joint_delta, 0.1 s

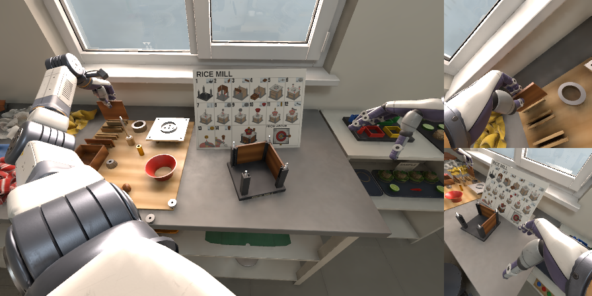R joints 79 4 -39 46 84 -92 -19, 640 21 220, -39 19 -90, 45 89 0, 96, tips 15 -12 123, 21 106 124, 4 106 125, -13 107 122, -28 104 102. L joints -12 74 50 46 64 -68 -19, 313 886 114, 0 1 -100, -77 -64 0, 1, tips 15 -40 123, 23 -56 124, 7 -55 125, -10 -41 57, -22 -41 52. Torso joints 673. Base. Camera 111 56 539, 53 49 -69, 68 -74 0

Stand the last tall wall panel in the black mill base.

R500499500499500500500500t500500500i500500500r500500500l500500500 L454445598660465410521499t502483493i498508497m499509496r499500500l500500499 B500500500
